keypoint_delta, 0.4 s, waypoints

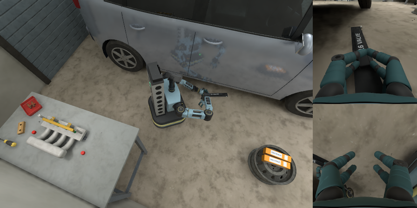R 475 1773 915, 0 100 0, -82 0 -57, 42, tips 18 -29 131, 19 29 131, -19 29 131, -19 -29 131. L 611 1913 1161, 92 33 -22, -23 0 -97, 0, tips 18 8 125, 19 -2 123, -19 -20 131, -19 20 131. Base. Camera 1950, -6 88 47, 100 6 0

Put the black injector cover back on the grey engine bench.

R500500500496500498504500503i500500500m500500500r500500500 L498500476490500472500500494t500511504i500487505m500508497r500492497 B500500500
